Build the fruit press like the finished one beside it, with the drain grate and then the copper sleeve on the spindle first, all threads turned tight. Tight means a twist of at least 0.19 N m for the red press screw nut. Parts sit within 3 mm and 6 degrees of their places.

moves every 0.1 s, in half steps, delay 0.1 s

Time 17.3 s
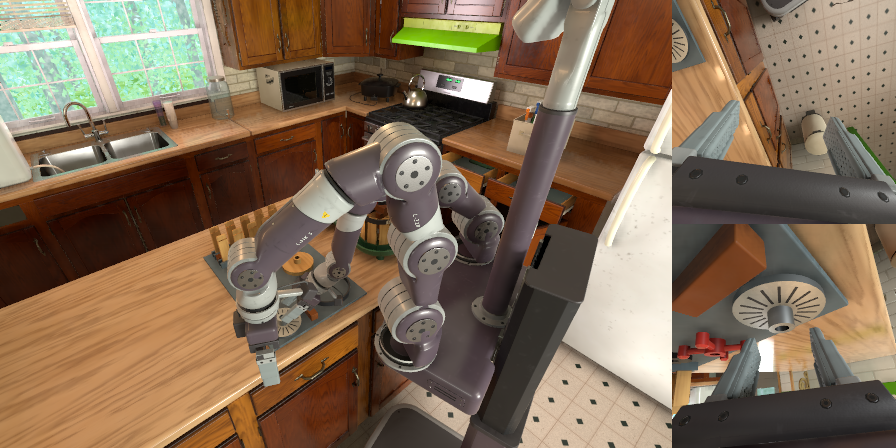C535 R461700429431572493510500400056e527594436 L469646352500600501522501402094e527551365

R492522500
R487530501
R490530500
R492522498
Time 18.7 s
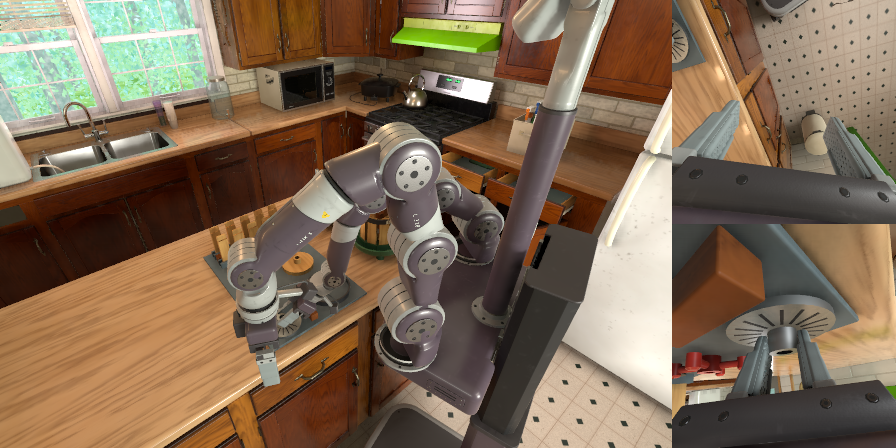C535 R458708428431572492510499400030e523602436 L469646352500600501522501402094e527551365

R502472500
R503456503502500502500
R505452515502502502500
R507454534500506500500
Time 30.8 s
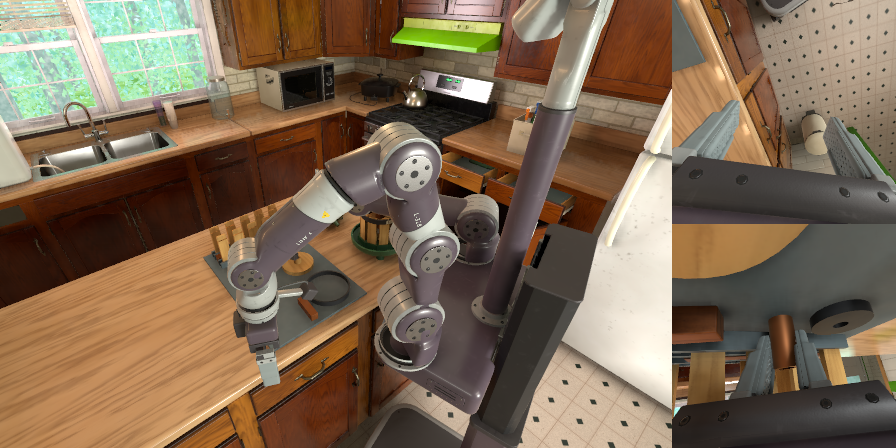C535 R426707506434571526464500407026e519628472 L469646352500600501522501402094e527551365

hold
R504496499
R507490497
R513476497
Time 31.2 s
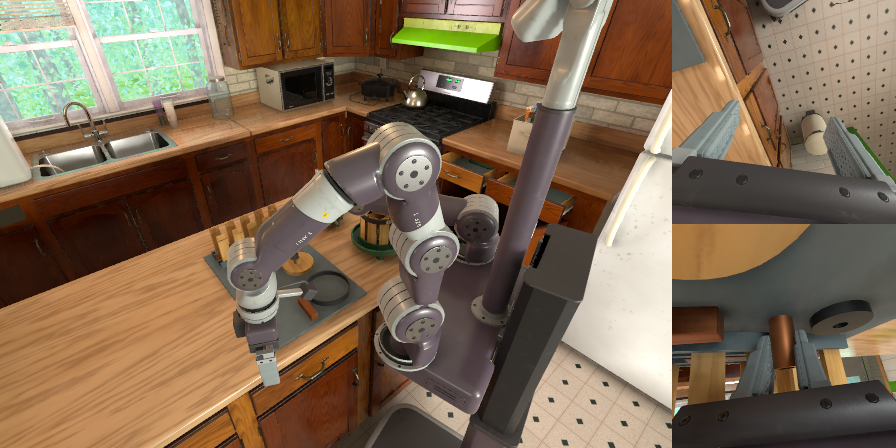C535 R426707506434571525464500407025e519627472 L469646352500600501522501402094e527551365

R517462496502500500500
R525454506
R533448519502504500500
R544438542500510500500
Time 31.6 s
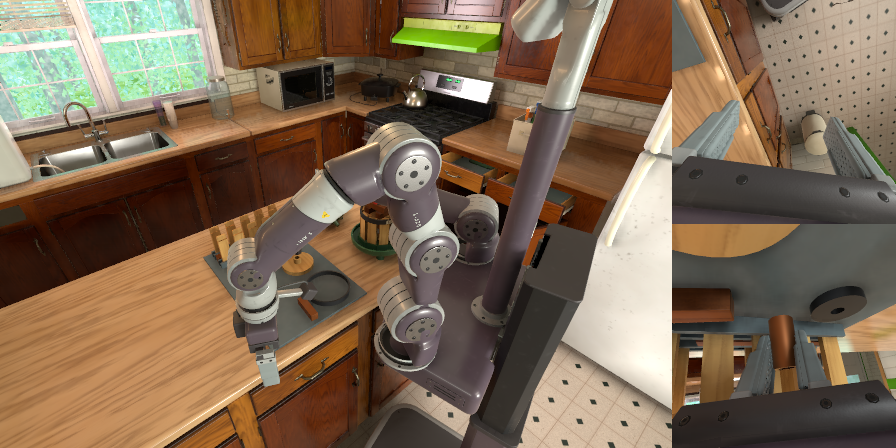C535 R430699507434571526464500407025e520618472 L469646352500600501522501402094e527551365

R555428565500516500500
R564422582500518500500
R566422590502520500500
R567422597502520498500
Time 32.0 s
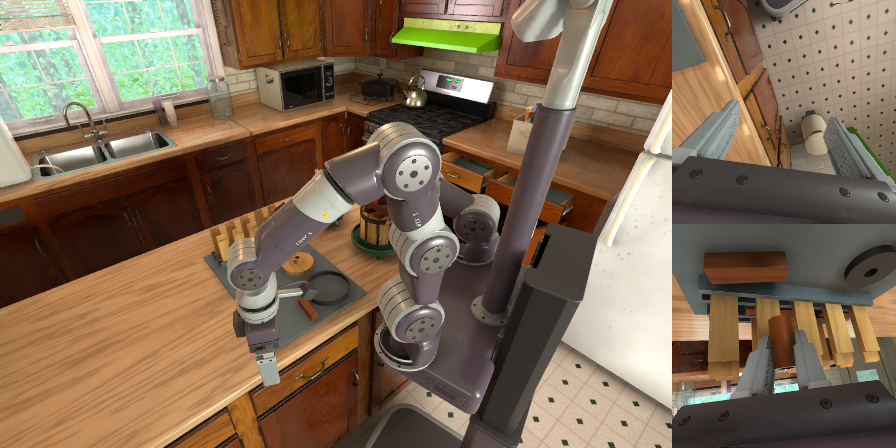C535 R441685521437571532454500411025e526603477 L469646352500600501522501402094e527551365

R566422599500520498500
R566422601500520500500
R568424601500520500500
R568424601500520500500
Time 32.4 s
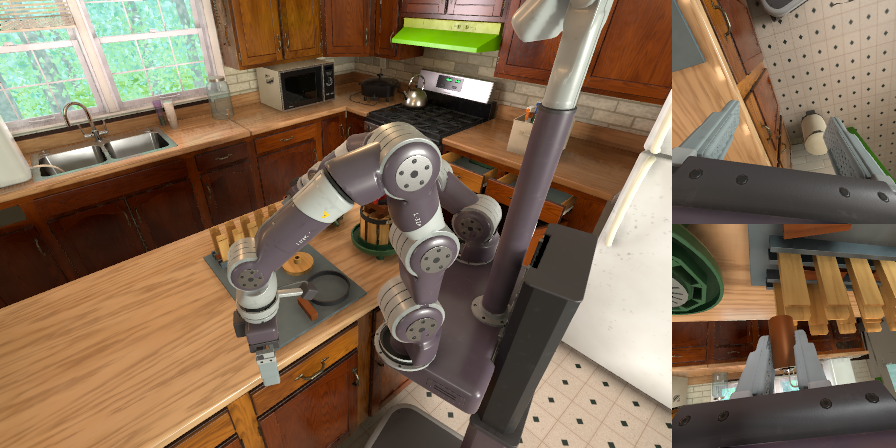C535 R455670540443571541442500418025e535592483 L469646352500600501522501402094e527551365

R568424601500520500500
R568426601502520500500
R566428601502520500500
R565432596500520500500
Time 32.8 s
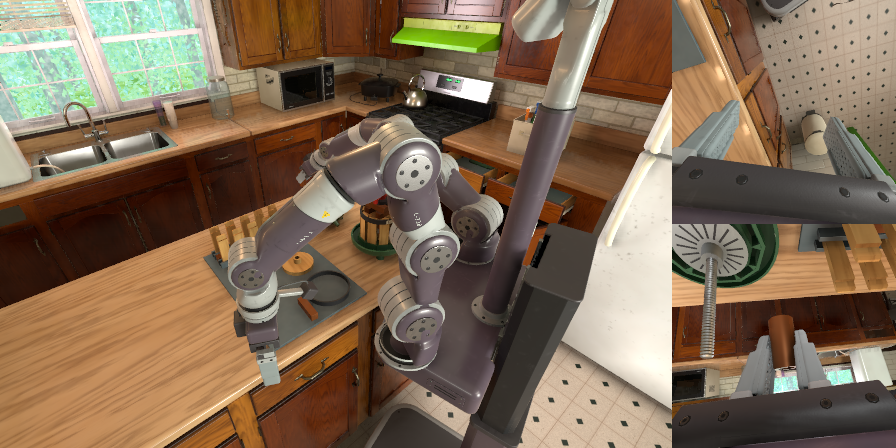C535 R468655561449571548431500427025e544587489 L469646352500600501522501402094e527551365

R559442585500518500500
R547460566502514500500
R533480546502510500500
R518504522
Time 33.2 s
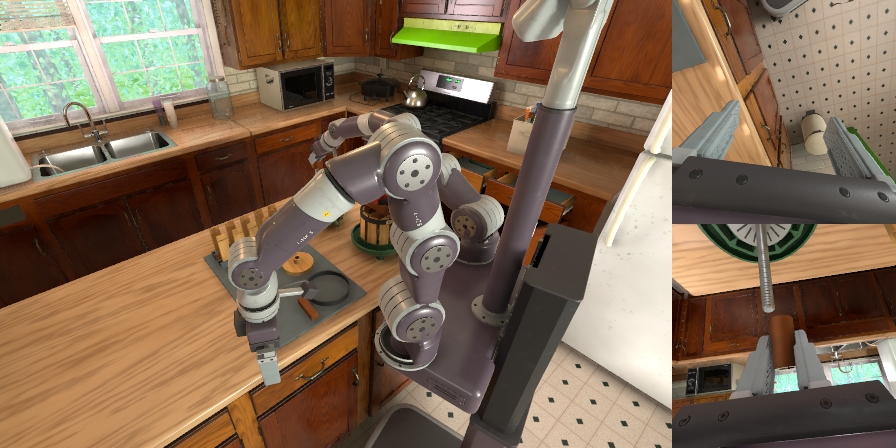C535 R479645578455571554424500435025e549588495 L469646352500600500522501402094e527551365

R507520506500504502500
R502518498
hold
R503500497
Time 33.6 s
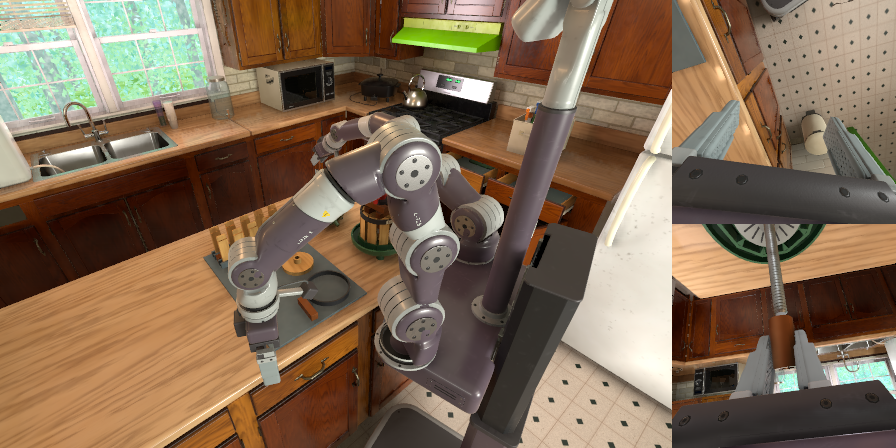C535 R480648580456571555422499437025e549590497 L469646352500600500522500402094e527551365

hold
hold
hold
R500498498
R498500500
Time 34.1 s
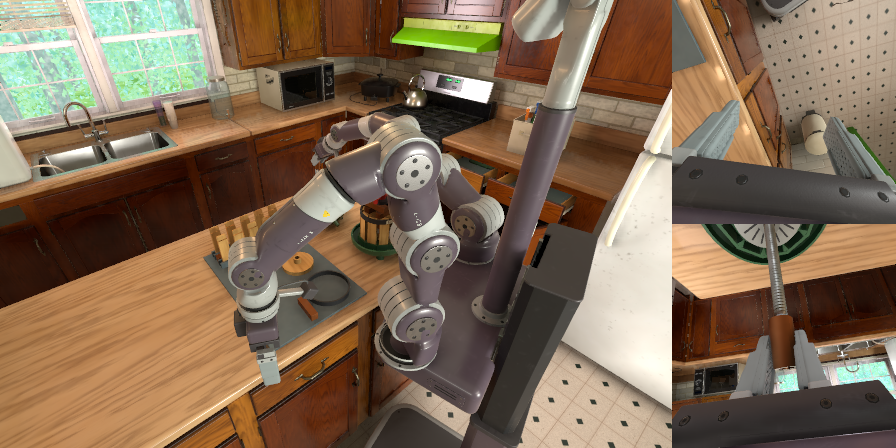C535 R480649580456571554422499437025e549590497 L469646352500600500522500402094e527551365

R498504500
R500508498
R502510498
R502508498
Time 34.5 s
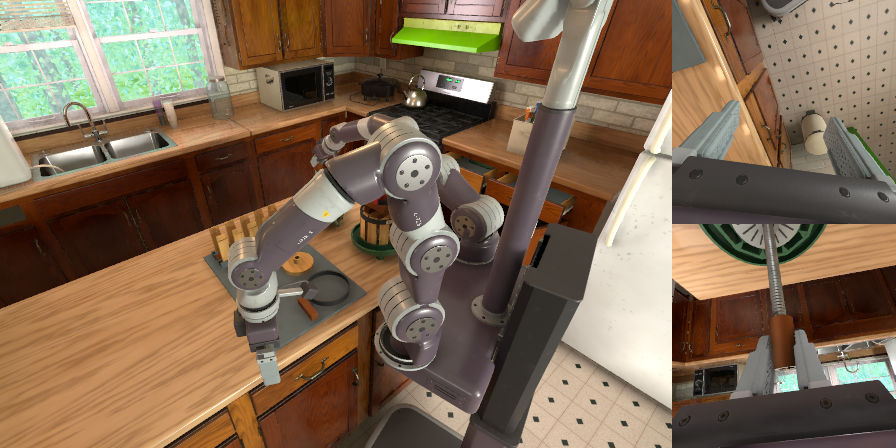C535 R480650580456571555422499437025e549591497 L469646352500600500522500402094e527551365

R502508498
R502508498
R502506498
hold
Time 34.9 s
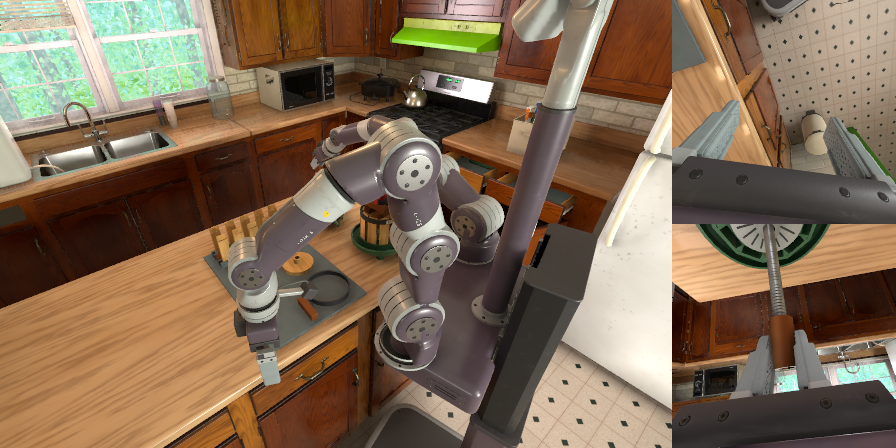C535 R480653580456571554422499437025e549592498 L469646352500600500522500402094e527551365

hold
hold
R503508497
R503522497
R500544498
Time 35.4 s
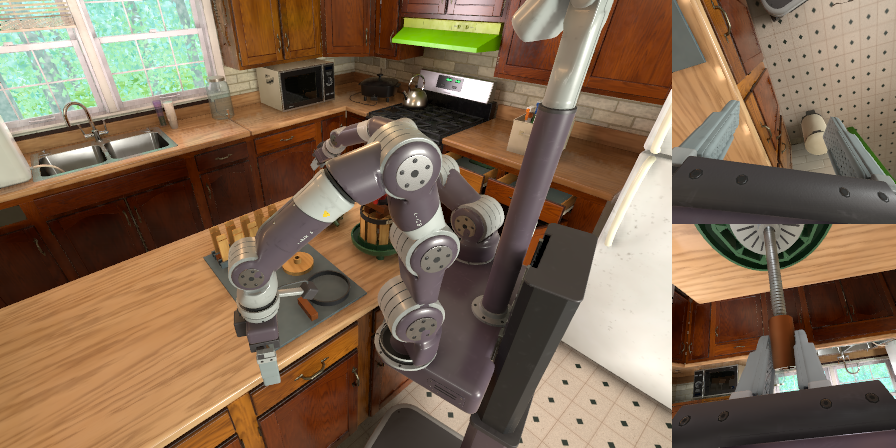C535 R480655580456571554422499437025e549592498 L469646352500600500522500402094e527551365

R500560498502500502500
R502572498
R505576497
R502576498
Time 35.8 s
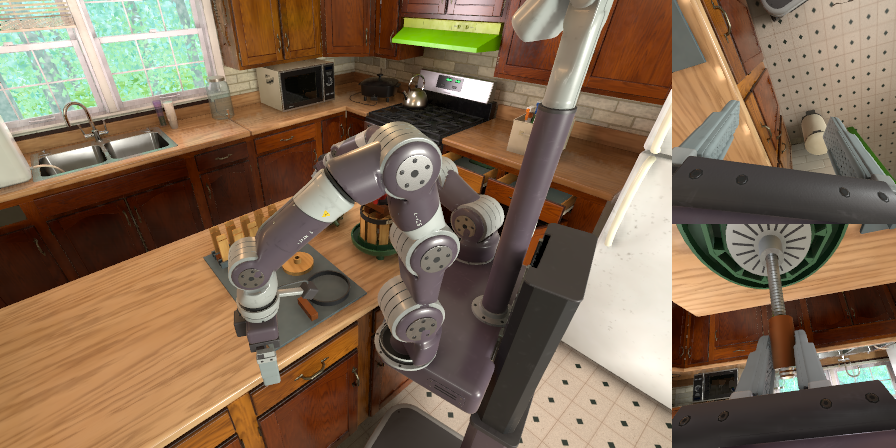C535 R480668580455570555422499437025e547597499 L469646352500600500522500402094e527551365

R503576497
R503566497
R502552498
R502534498
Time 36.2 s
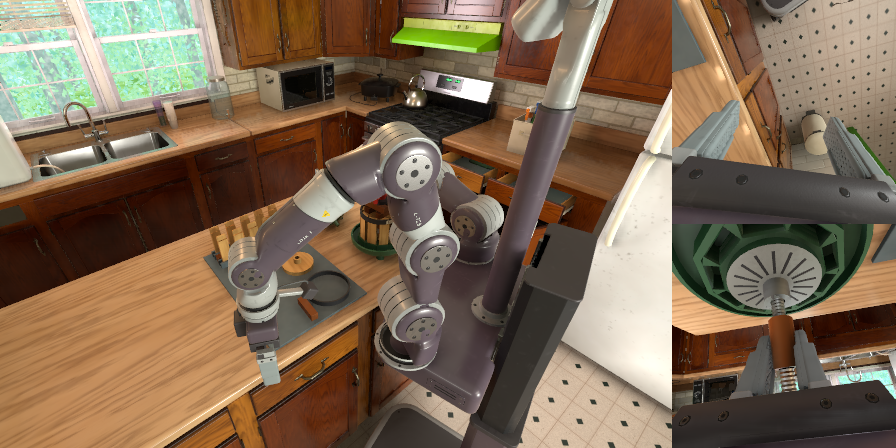C535 R480684580455571555422499437025e545607502 L469646352500600500522500402094e527551365

R502520498
R502510498
hold
hold
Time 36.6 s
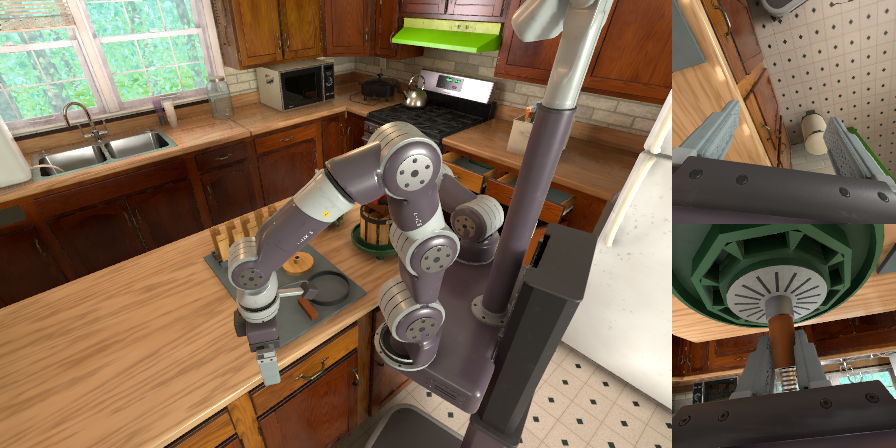C535 R480688580455570555422499437025e544611503 L469646352500600500522500402094e527551365

R502498498500500500526 L507498514500502500500
R503498497 L513498534500506500500
R506496493 L523500564500520500500
R510490490 L529500592500538500500e528492512
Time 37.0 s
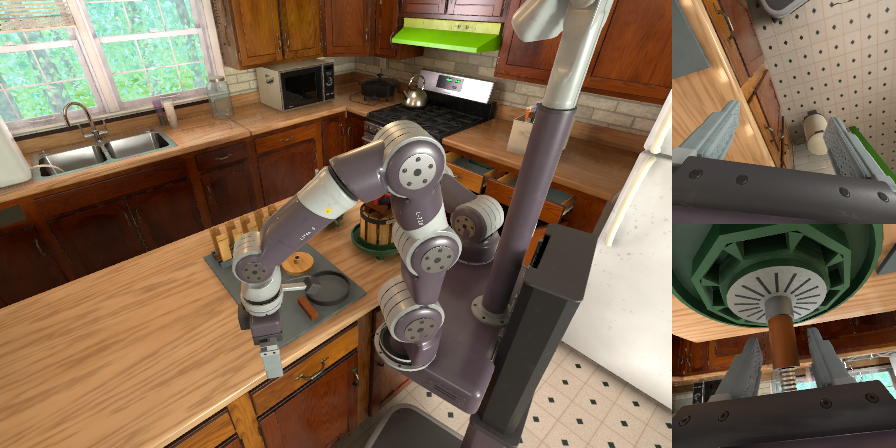C535 R480688579455570555422499437051e544611503 L471646357500600500519500402094e529551366

R521478478 L534498608502554500500e526492510
R528468465 L537498611502564500500e521496507
R529468451e522456466 L535500602502562498500e511498505
R527472444500500498500e527476453 L531500593502558498500e501498504
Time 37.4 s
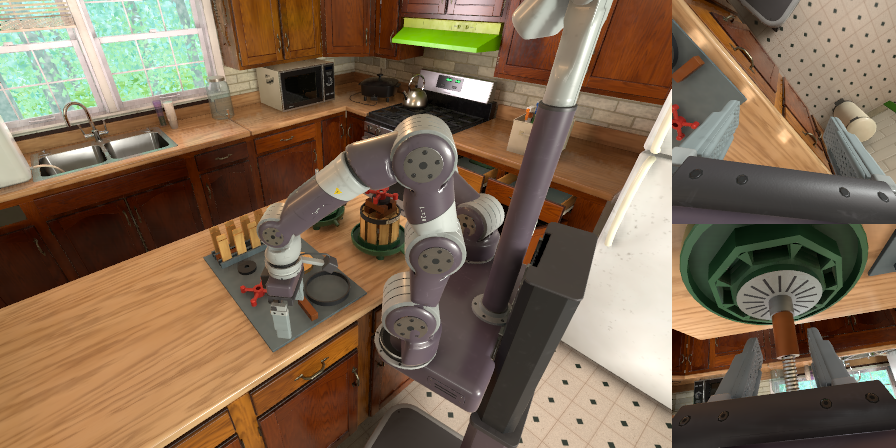C535 R484684575454570555422499437051e546602501 L477646380499600499479499402094e535550368

R529474433499498496500e530474447 L529500590502554498500e495498503
R536470412495494493500e531446445 L530498595502548498500
R540472404492490490500 L530498588502538498500
R531480425490492490500 L520500558504522499500
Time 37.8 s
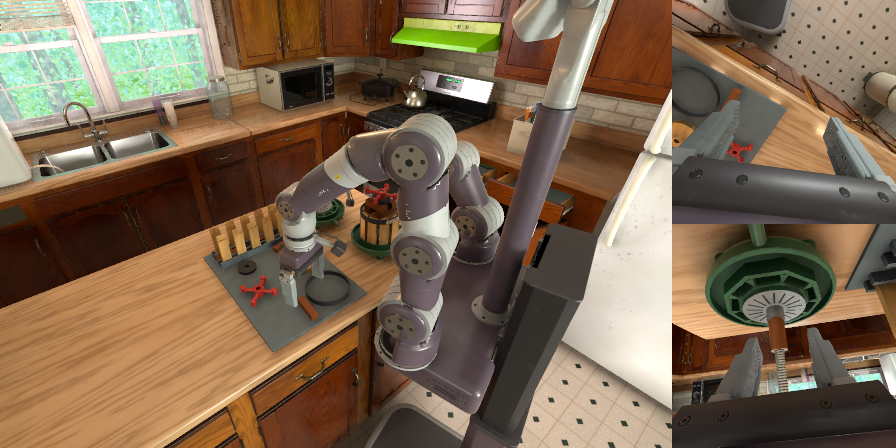C535 R491678559455573552424500435051e553595490 L483646399500600499446499416094e534550370

R519490451490496492500 L509500525
R512494464492496492500 L502500509502502498500
R511492468492496492500 L503498507
R513490468491498494500 L505498507
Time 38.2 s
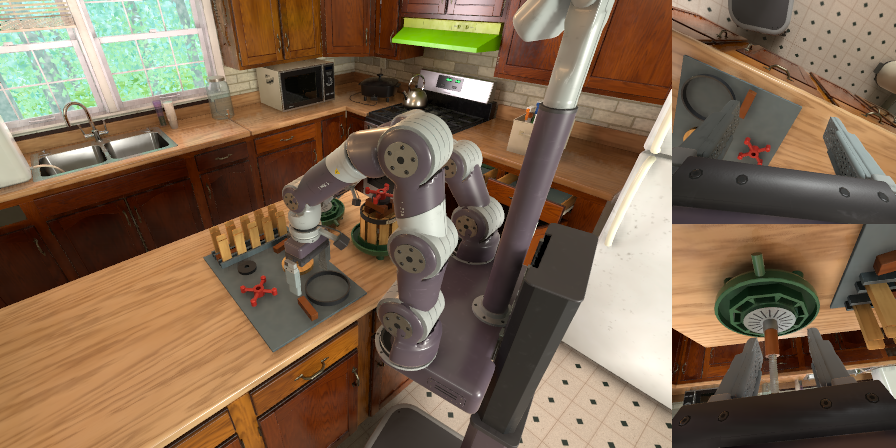C535 R495675550458578546427500432051e554583487 L485646405500600500440500420094e532550371

R515492469493498494500 L505498505
R518492467493498492500 L505498505502502500500
R520490455490496490500 L505498505
R531482423480494481500
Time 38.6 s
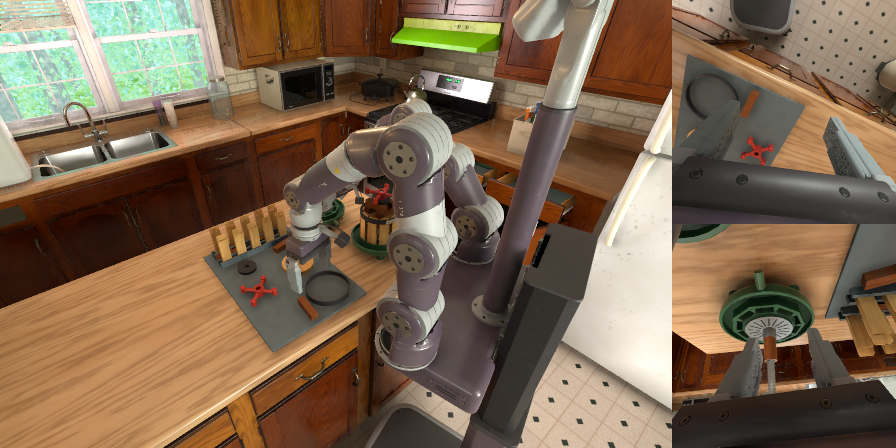C535 R498673543461582542428501431051e554576485 L485646407500600501440501420094e532550371

R544474393471490473500
R551470378468488470500
R556472385468490468500 L501500496500500500500
R555480401469490466500
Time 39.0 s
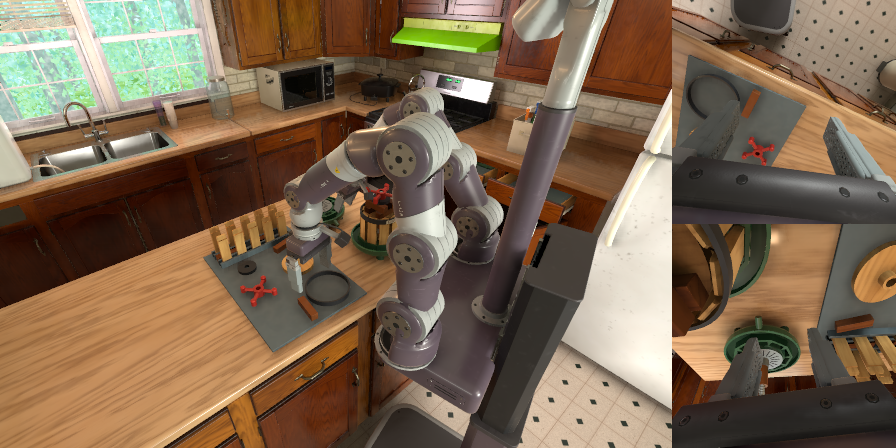C535 R507668522475594523433501426051e558567477 L485646407500600501440501420094e532550372

R556490414470492467474
R569496421475496472500
R584500426480508477500 L502498500
R595500439487534487500
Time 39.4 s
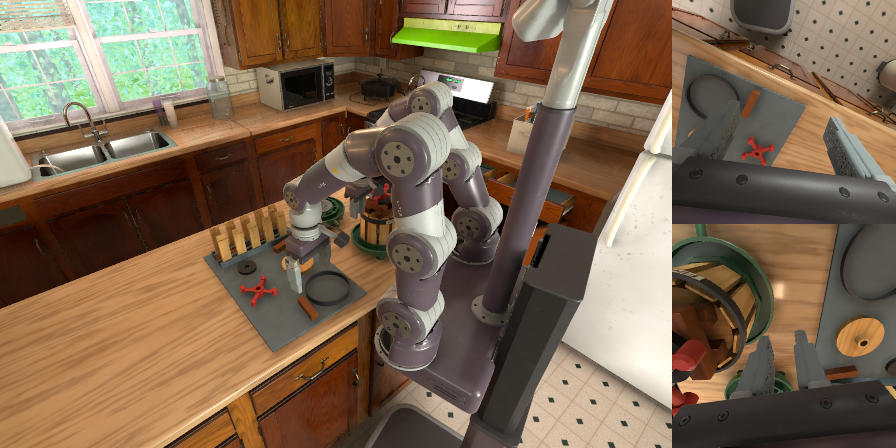C535 R520667505495600504435500424025e561562471 L485646407500600500440501420094e532550372

R600500455493562494500
R601504471497592497500
R596508482498610500500
R590512489498612500500
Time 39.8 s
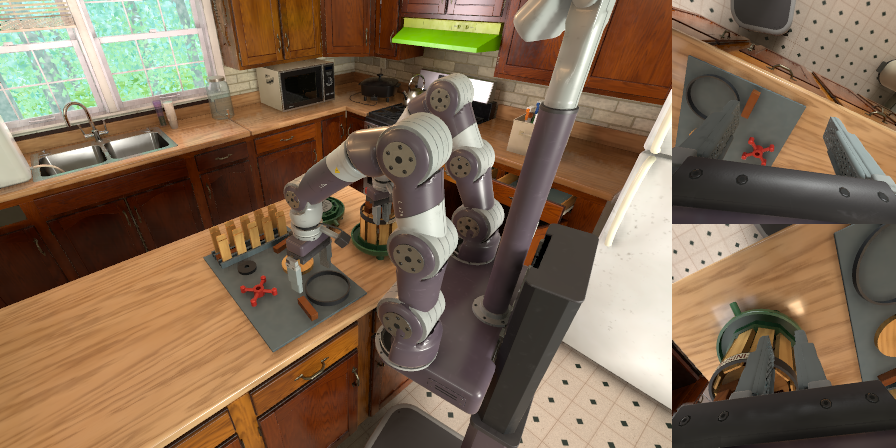C535 R540667496500600500406500465025e571556465 L486646407500600501440501420094e532550372

R586514492498610498500
R588514493500614498500e539500488 Le500498500
R590514493500614498500e542502487
R590514493500610498500e540506486 Le500500500
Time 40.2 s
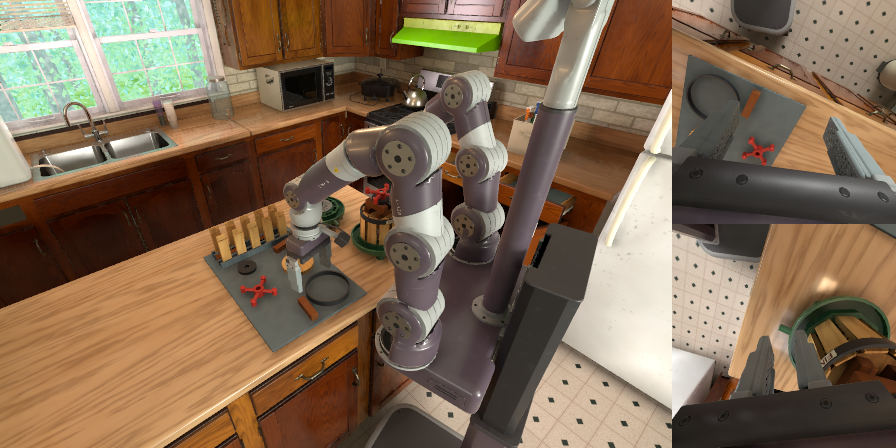C535 R558670494500600500410500544025e579555463 L485646407500600501440501420094e532550372

R588514493500600498500e535504489
R577514494500576498500e528502494
R558510496500552498500e521502498
R533506499500526498500e510500500
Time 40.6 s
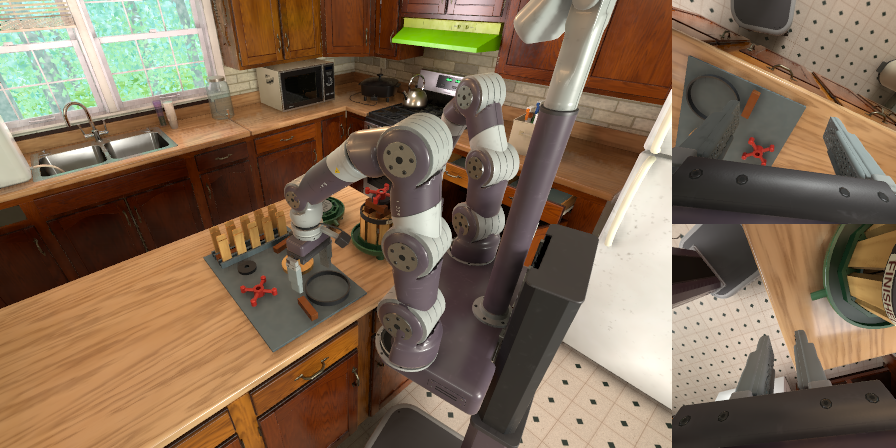C535 R575673493500600500454500589025e587555461 L486646407500600501440501420094e532550372

Re504500501
R504500499
hold
hold
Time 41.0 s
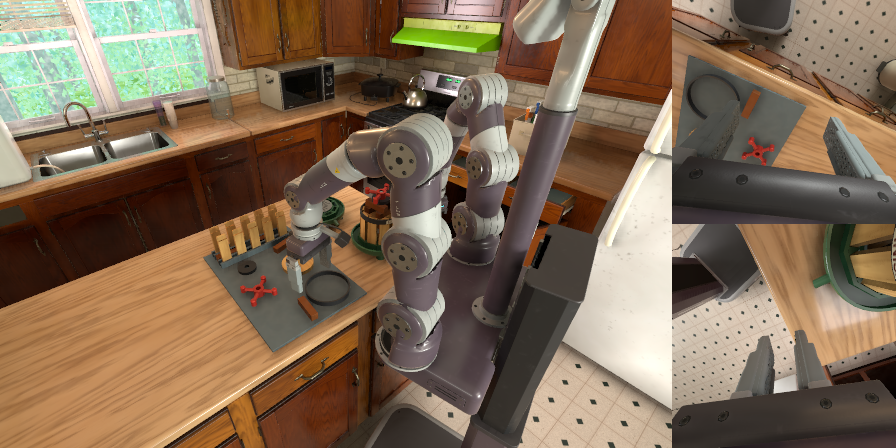C535 R578674493500600500460500592025e588556461 L485646407500600500440501420094e532550372

hold
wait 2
R498500502 L498500498
hold
hold
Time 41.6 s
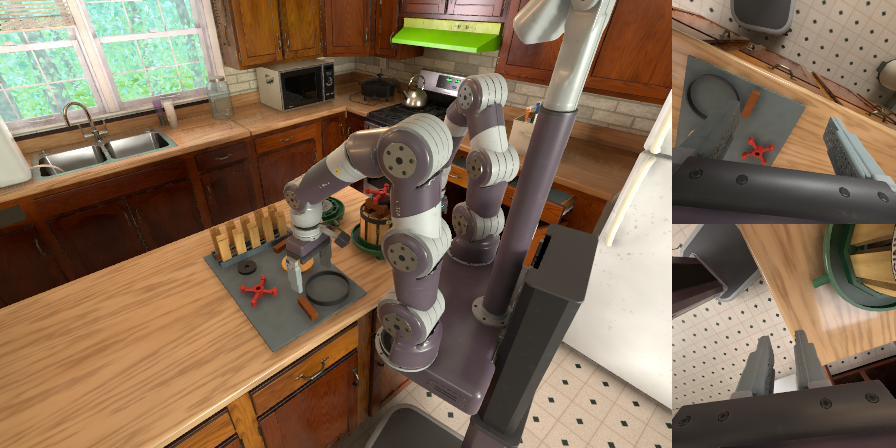C535 R578674493500600500460500592025e588556461 L485646407500600501440501420094e532550372

hold
R500496498 L500496498
R500486498e500488500 L500486498e500488500
R500470498e500470502 L500470498e500470500
R500456498e500458500 L500456498e500458500
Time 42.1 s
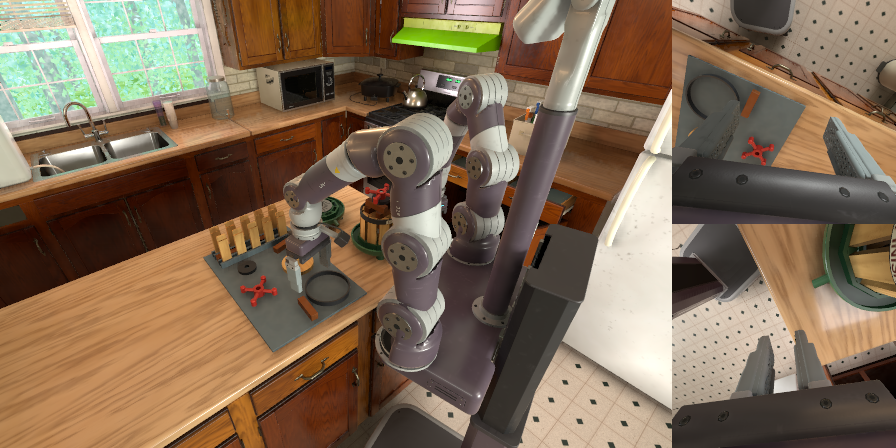C535 R577673493500600500460500592025e588555461 L485645407500600500440501420094e532550372

R500448498e502454492 L500448498e502456498
R500448500e504454491 L500446498e505456497
R500452498e501456496 L500452498e502458498
R500460498e499460504 L500462498e498460502
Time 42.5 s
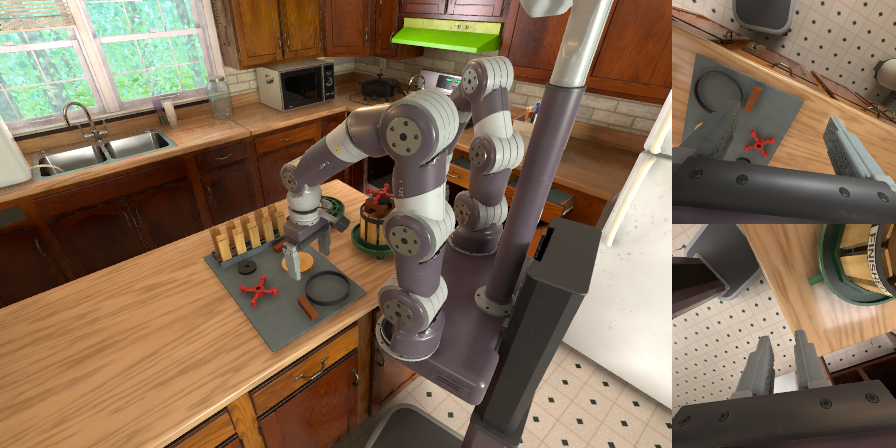C535 R577663493500600500460500592025e589545460 L485634407500600501440501420094e533541371

R500474500e495466515 L500474500e492460507
hold
hold
hold
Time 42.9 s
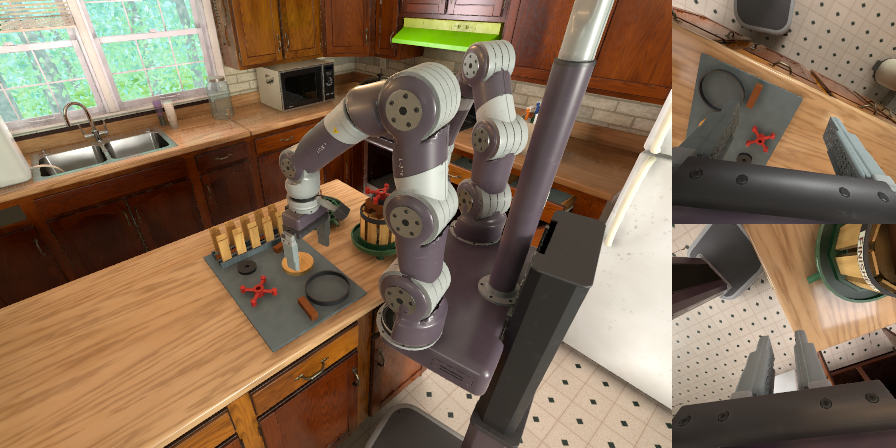C535 R577657493500600500460500592025e588539462 L485629407500600501440501420094e532533372

hold
hold
B499499501
B496497506
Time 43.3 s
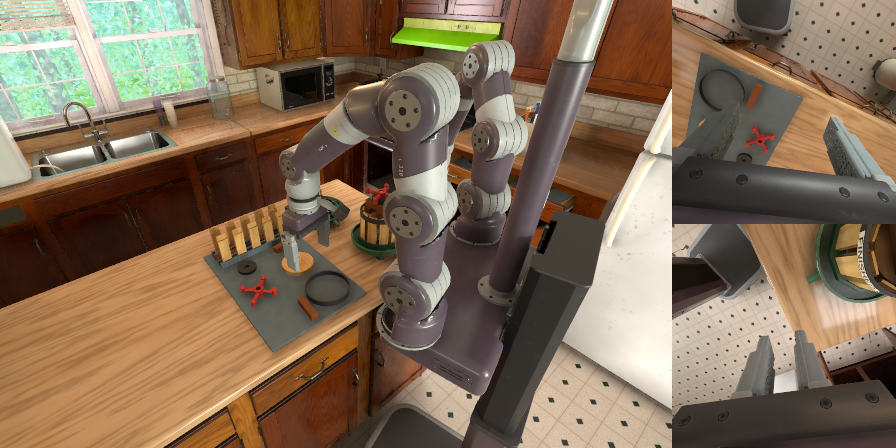C535 R577657493500600500460500592025e588539462 L485629407500600501440501420094e532533372

B492494513
R504498499 B487490522
B482486530
B477482537
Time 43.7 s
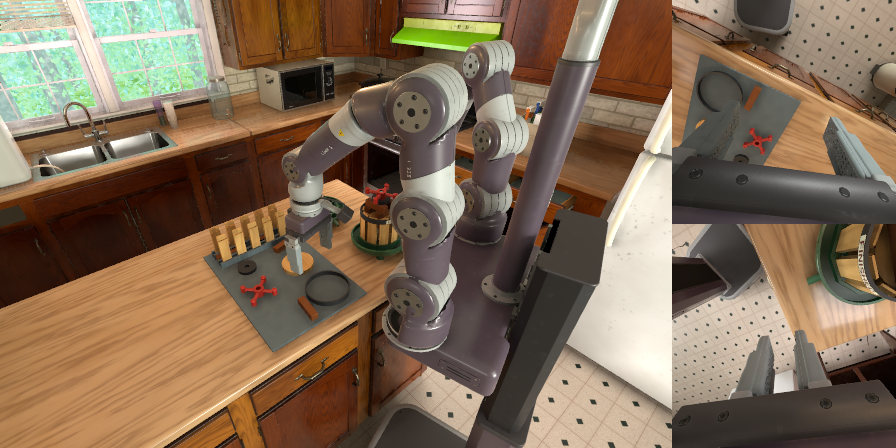C535 R577657493501600500457501590025e590539462 L488629404501600500442501418094e537533370

B473478544
B469474552
B465471559
B462469564
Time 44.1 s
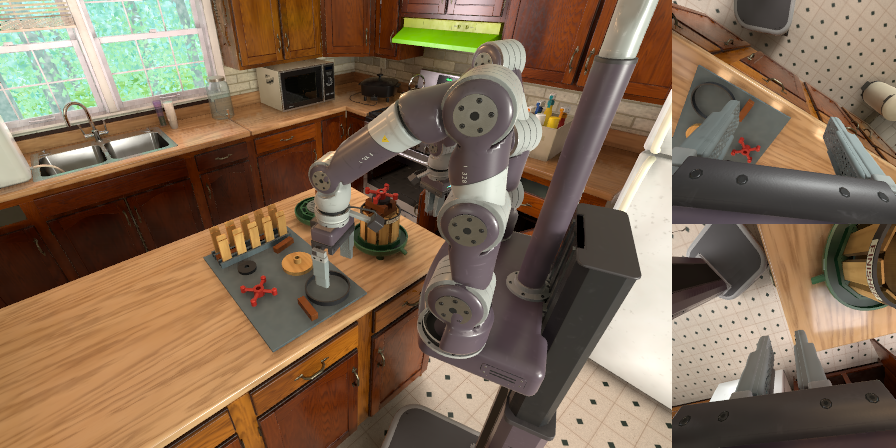C535 R580657493501600500446500584025e595539464 L502629393500600501453501412094e555533366

L506498501 B459466568
B456463574
B454461578
B452459581
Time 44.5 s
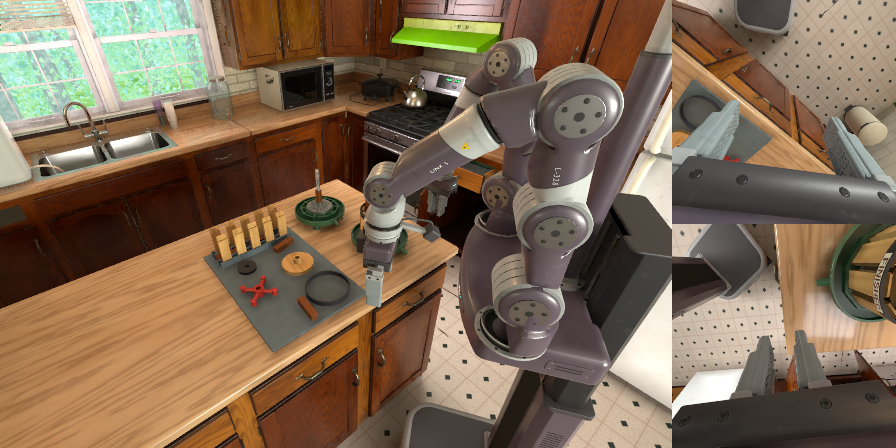C535 R582657493501600500430500572025e604539468 L527629380500600501472501404094e583533364

B451458583
B450457585
B450456586
B450456585
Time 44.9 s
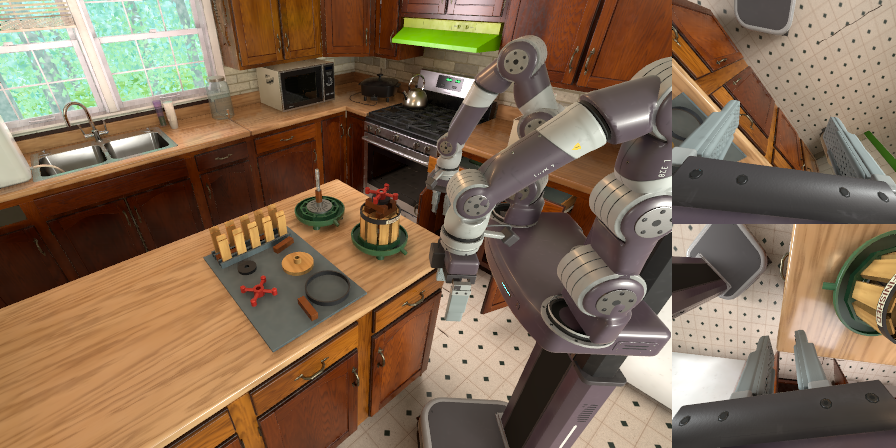C535 R586657495501600500415500553025e613539475 L560629371500600501496501400094e618533369

B451457585
B451458583
B452459581
B454461578
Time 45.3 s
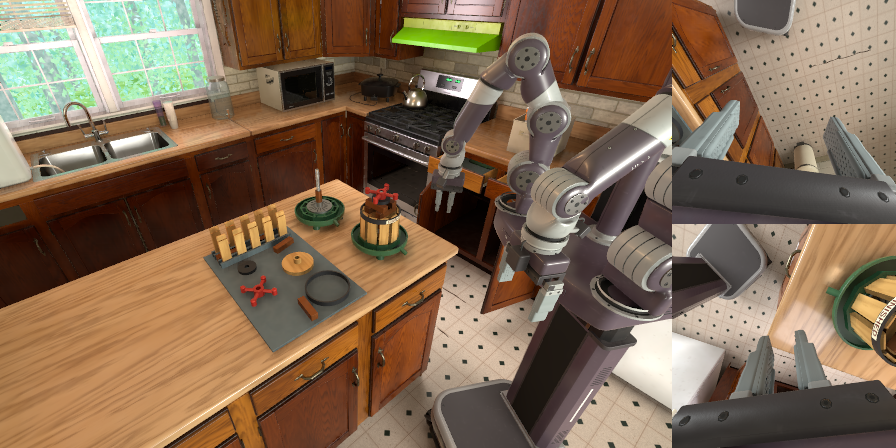C535 R589657497500600500405500530025e620539484 L594629371500600501521501402094e651533383

B457463573
B460466569
B462468564
B466471558
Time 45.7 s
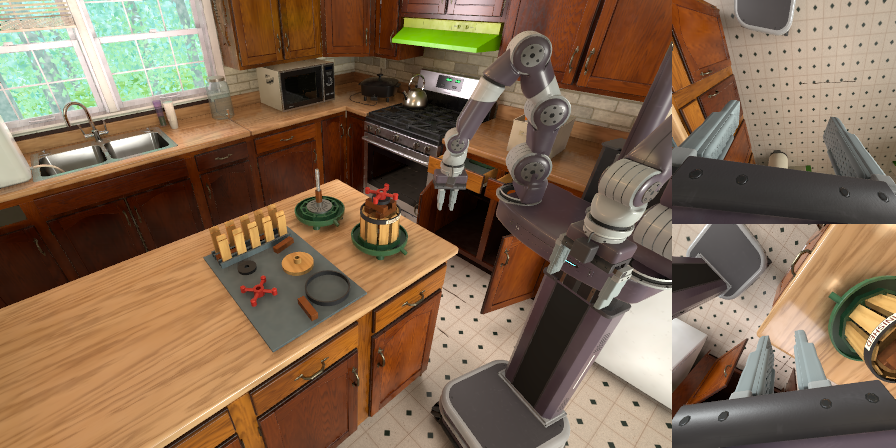C535 R591657500500600500400500508025e624539494 L624629378499600500542501409094e676533402

B469475551
B473479544
B477482537
B482486530
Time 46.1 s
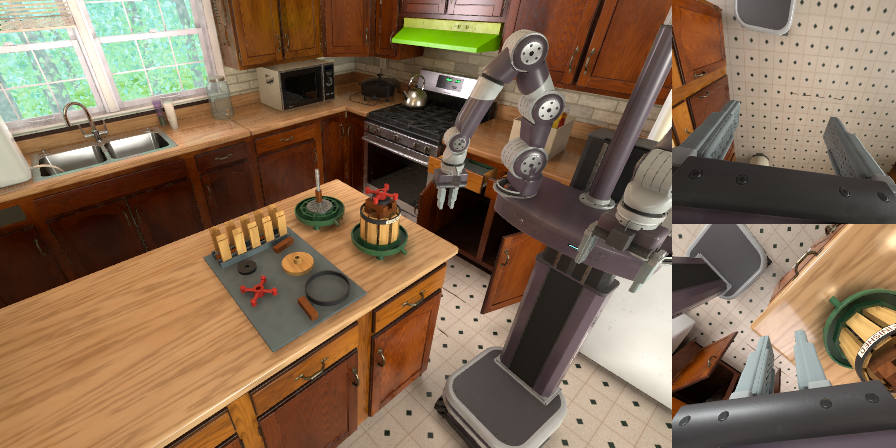C535 R592657502500600500400500493025e625539501 L643629387499600500555501417094e692533419

B487490522
B492494514
hold
B499499507
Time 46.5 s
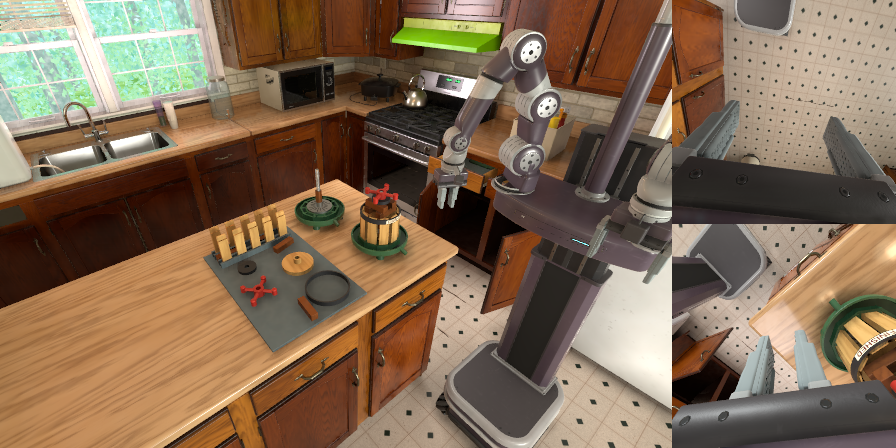C535 R593657503500600500401500486025e626539504 L651629391499600500561500421094e698533427

B500500515
B500500528
B500500539
B500500550
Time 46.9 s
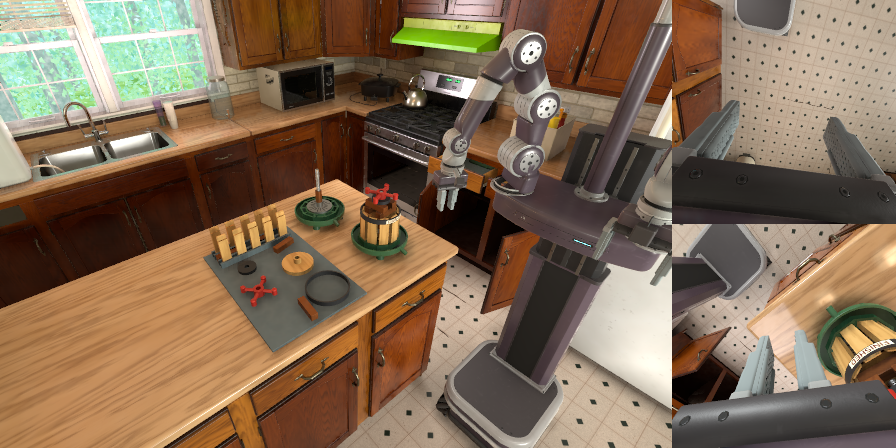C535 R591657498500600500402500481025e624539502 L655629389500600500564501423094e700533427

B500500558
B500500566
B500500572
B500500577
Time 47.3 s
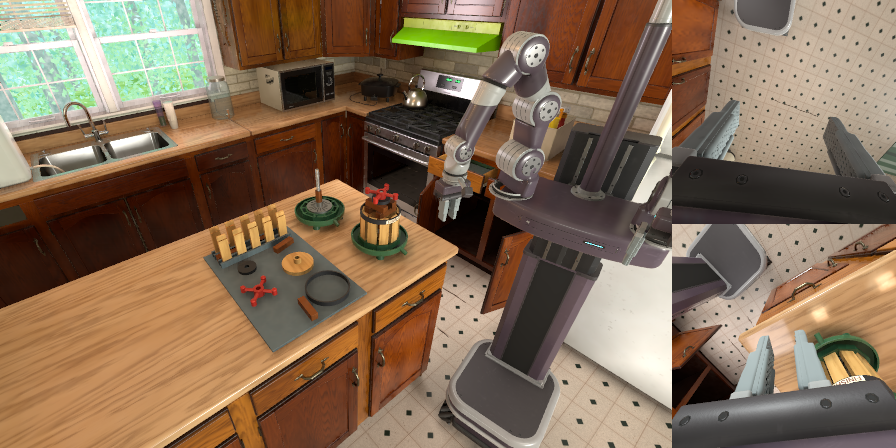C535 R589657483500600500406500465025e621539491 L670629386499600500576501435094e708533430

B500500579
B500500581
B500500580
B500500577
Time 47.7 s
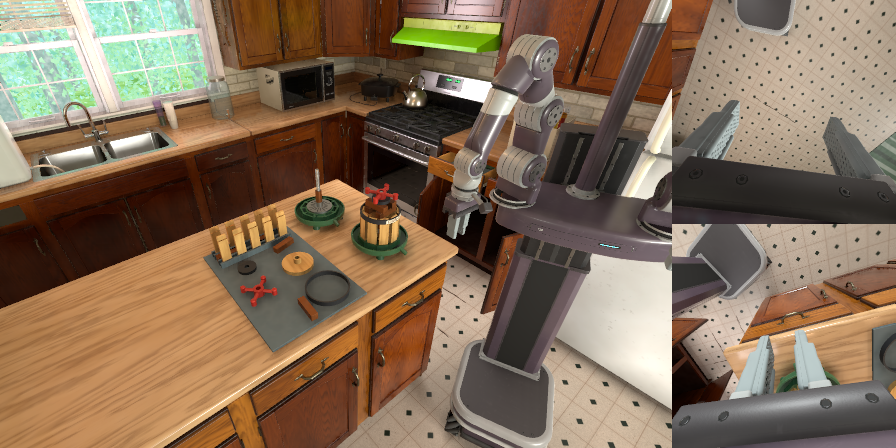C535 R590657460500600501417500445025e620539476 L692629385499600500589501454094e718533437

B500500571
B500500565
B500500558
B500500549
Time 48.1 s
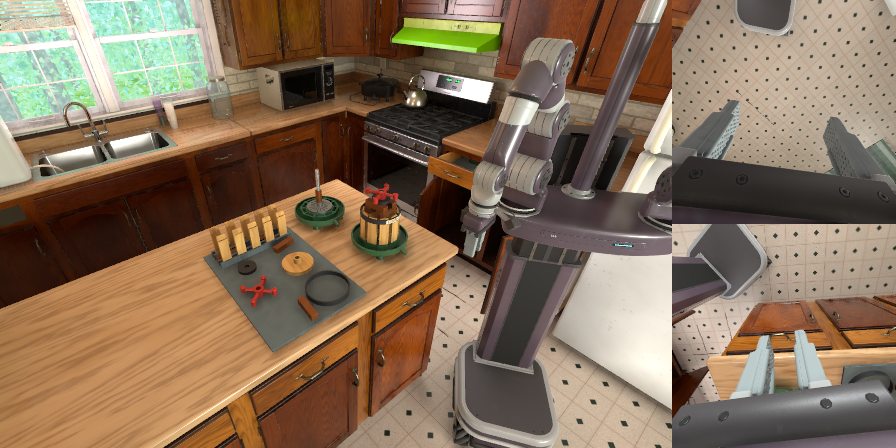C535 R596657440500600501430500428025e622539462 L711629388499600500597501474094e726533445

B500500538
B500500527
B500500515
B499500507
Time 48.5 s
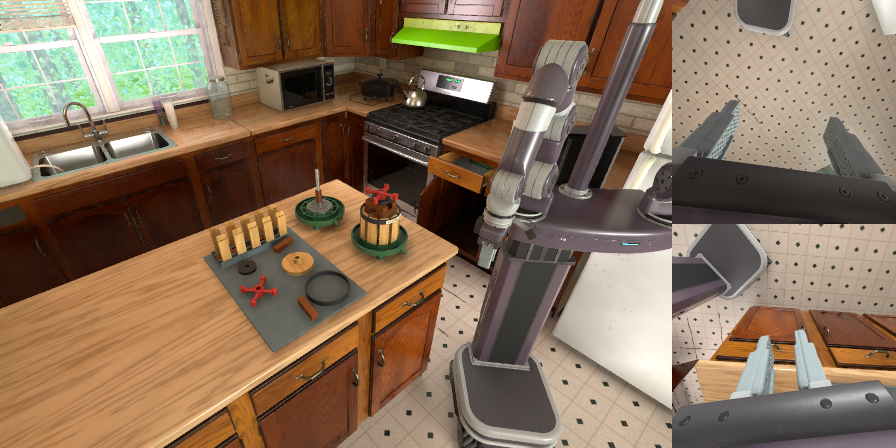C535 R601657430500600501439500421025e624539455 L722629392499600500599501486094e730533450

B496502510
B491504520
B486506532
B481508543
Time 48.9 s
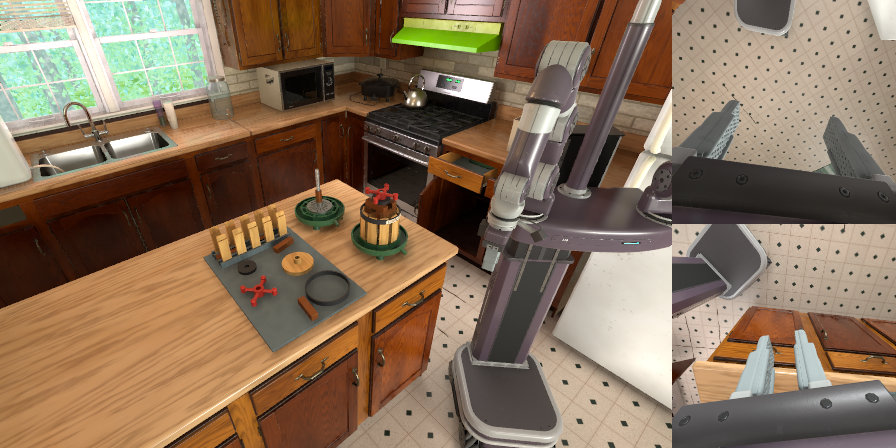C535 R604658428500600501442501418025e626539454 L725629394500600500599500490094e732533453

B476510554
B472511563
B469512570
B467512574
